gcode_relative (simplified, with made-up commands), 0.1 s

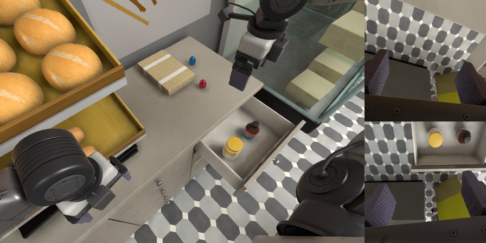R 288 -413 1169, 0 0 -100, 0 -100 0, 94. L 380 -8 1069, 0 0 -100, 0 -100 0, 94. Base. Camera 204 -53 1468, 34 -42 -85, -78 -63 0

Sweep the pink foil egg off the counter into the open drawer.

M100 (base) -3.8 -17.7 3.3
